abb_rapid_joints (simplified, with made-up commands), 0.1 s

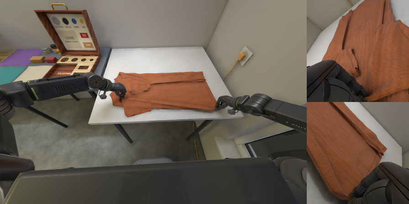R joints 69 94 -99 119 -127 30 -144, 412 -399 807, 0 0 -100, 99 14 0, 0, tips 13 31 106, 17 44 106, 3 43 106, -11 39 102, -23 40 92. L joints 86 52 -110 97 100 -32 -25, 522 170 809, 0 0 -100, -49 87 0, 0, tips 11 -32 105, 19 -41 105, 4 -43 106, -11 -39 102, -23 -40 92. Torso joints 667. Base. Head -3 56. Camera 124 -4 1325, 56 -3 -83, -5 -100 0
T_ROB_R: MoveAbsJ [68.8,94.3,-98.5,118.5,-127.2,29.9,-143.8], v10, fine, tool0;
T_ROB_R: g_MoveTo 0.0;
T_ROB_R: Set_thumb [12.6,30.9,106.2];
T_ROB_R: Set_index [17.5,43.8,105.9];
T_ROB_R: Set_middle [3.4,42.7,106.2];
T_ROB_R: Set_ring [-10.8,38.9,102.2];
T_ROB_R: Set_little [-23.3,39.8,92.2];
T_ROB_L: MoveAbsJ [86.1,51.9,-110.4,97.0,100.2,-31.9,-24.7], v10, fine, tool0;
T_ROB_L: g_MoveTo 0.0;
T_ROB_L: Set_thumb [11.4,-32.4,105.4];
T_ROB_L: Set_index [19.3,-40.6,105.1];
T_ROB_L: Set_middle [3.5,-42.9,105.7];
T_ROB_L: Set_ring [-10.7,-38.7,102.3];
T_ROB_L: Set_little [-23.4,-40.1,91.8];
Set_torso [667.0];
Set_base [0.0,0.0,0.0];
Set_head [-3.0,56.1];

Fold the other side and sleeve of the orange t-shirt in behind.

T_ROB_R: Set_thumb [14.8,54.3,97.4];
T_ROB_R: Set_index [16.0,31.0,101.0];
T_ROB_R: Set_middle [3.7,36.7,103.2];
T_ROB_R: Set_ring [-10.6,38.0,101.8];
T_ROB_R: Set_little [-23.2,40.2,92.1];
T_ROB_L: g_MoveTo 13.9;
T_ROB_L: Set_thumb [12.4,-20.3,104.4];
T_ROB_L: Set_index [18.3,-57.6,106.1];
T_ROB_L: Set_middle [3.5,-60.9,105.7];
T_ROB_L: Set_ring [-11.7,-58.7,103.3];
T_ROB_L: Set_little [-25.4,-59.1,92.8];
